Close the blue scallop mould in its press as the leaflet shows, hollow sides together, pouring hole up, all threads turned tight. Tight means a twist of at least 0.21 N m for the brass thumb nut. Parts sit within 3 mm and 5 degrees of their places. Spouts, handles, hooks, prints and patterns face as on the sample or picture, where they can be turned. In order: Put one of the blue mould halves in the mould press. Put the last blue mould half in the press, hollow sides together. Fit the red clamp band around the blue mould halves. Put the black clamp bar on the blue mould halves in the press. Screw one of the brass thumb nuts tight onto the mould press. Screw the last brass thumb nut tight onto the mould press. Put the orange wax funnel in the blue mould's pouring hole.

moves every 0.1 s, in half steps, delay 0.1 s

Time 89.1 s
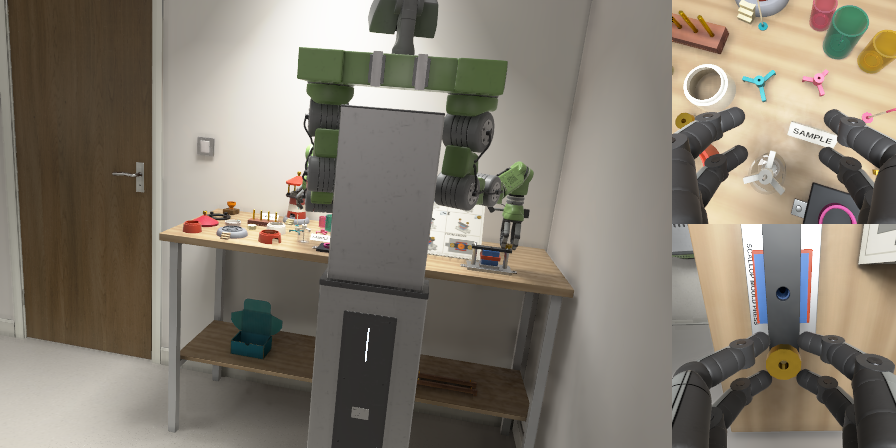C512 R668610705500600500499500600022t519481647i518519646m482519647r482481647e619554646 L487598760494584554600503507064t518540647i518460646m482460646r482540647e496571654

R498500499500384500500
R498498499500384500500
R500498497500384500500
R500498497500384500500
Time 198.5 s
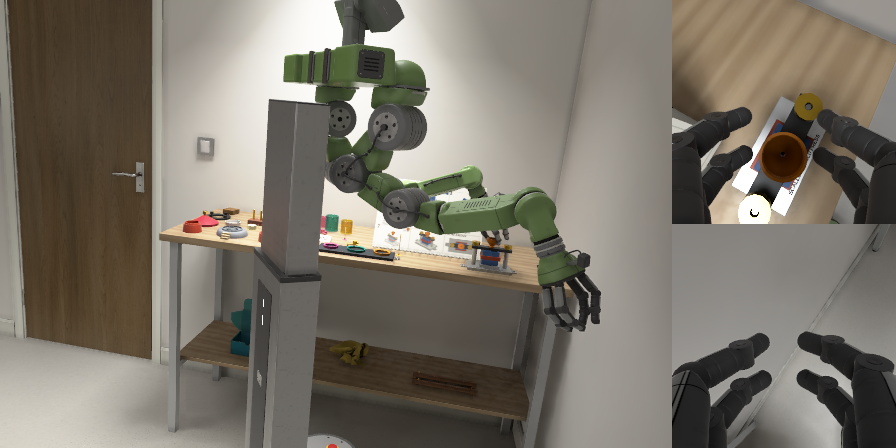C512 R638598503542585468413528460022t518481647i518519647m482519647r482481647e552558569 L657604709553583515527500404053t518535647i518465647m482465646r482534646e550564681

L497486500
L497474498
L494464491
L491456476
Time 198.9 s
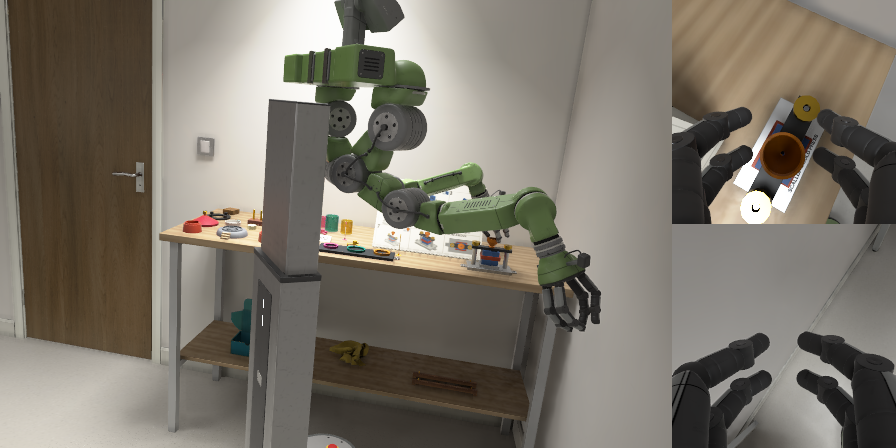C512 R638598503542585468413528460022t518481647i518519647m482519647r482481647e552558569 L657600709553583515527500404053t518535647i518465647m482465646r482534646e550564681

L489456459
L486458436
L482466421
L481472410
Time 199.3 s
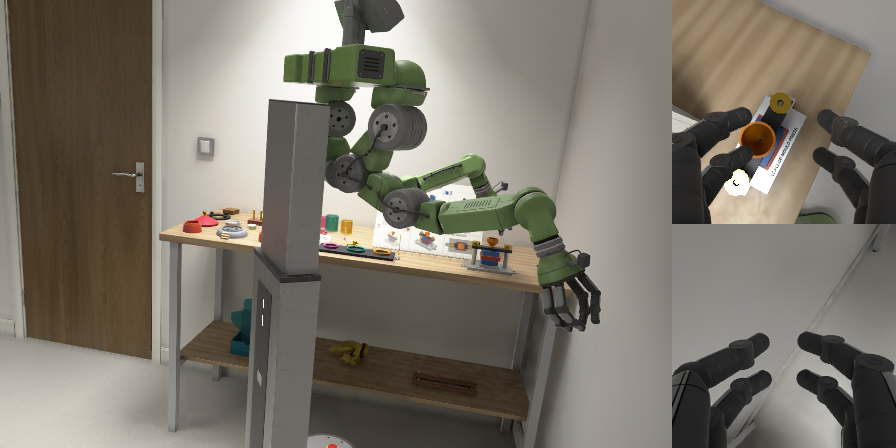C512 R638598503542585468413528460022t518481647i518519647m482519647r482481647e552558570 L655592699553583515527500404053t518535647i518465647m482465646r482534646e549562677

L480478407
L481480415
L482484431
L486488452
